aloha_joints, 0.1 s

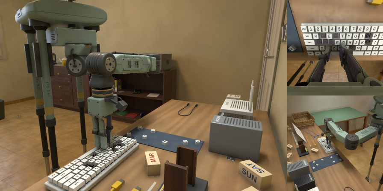R joints -42 91 86 114 -93 -93 88, 662 -117 777, 0 -1 -100, 35 -94 1, 26. Torso joints 571. Base. Camera 1181 -395 1061, -74 63 -23, 65 76 0
[-0.735, 1.590, 1.496, 1.988, -1.618, -1.625, 1.529, 0.22, 0.571, 0.000, 0.000, 0.000]

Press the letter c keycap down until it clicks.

[-0.724, 1.571, 1.483, 1.981, -1.602, -1.596, 1.526, 0.22, 0.571, 0.000, 0.000, 0.000]
